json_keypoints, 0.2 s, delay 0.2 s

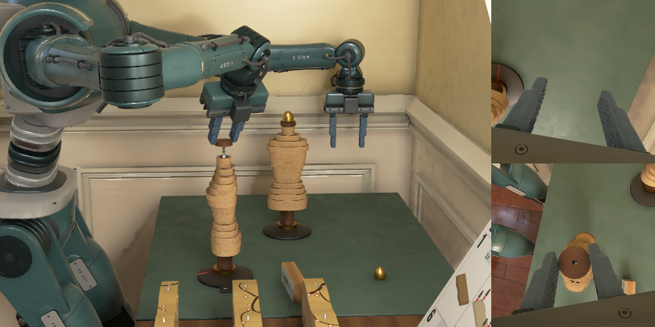R 345 -143 287, -20 49 -85, 92 38 0, 33. L 639 210 181, 0 0 -100, 100 -3 0, 55. Base. Camera 330 -1601 644, 4 96 -27, 100 -4 0
{"right": {"points": [369.4, -201.8, 388.9, 320.6, -153.0, 287.2, 369.3, -132.8, 287.2]}, "left": {"points": [639.3, 210.7, 301.2, 676.7, 209.4, 181.1, 601.3, 211.6, 181.3]}, "base": [0.0, 0.0, 0.000]}

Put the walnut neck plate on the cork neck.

{"right": {"points": [369.4, -201.8, 386.6, 321.9, -152.6, 284.9, 367.9, -133.5, 284.9]}, "left": {"points": [639.2, 210.9, 301.0, 676.5, 209.6, 180.8, 601.1, 211.8, 181.1]}, "base": [-0.2, 0.0, 0.000]}
